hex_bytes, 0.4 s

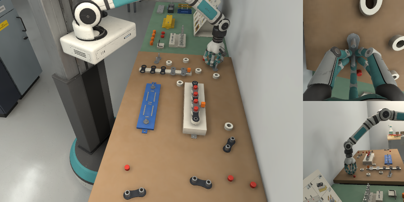R 373 751 1130, -1 100 0, -77 0 64, 24, tips 0 -20 146, 19 -6 147, 12 16 146, -11 16 146, -19 -6 147. Base. Camera 1620, 0 69 72, 100 0 0

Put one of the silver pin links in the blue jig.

802806804800800800E8C80083E8017C18197F37D77D77FF8287C97FE842818806800800800
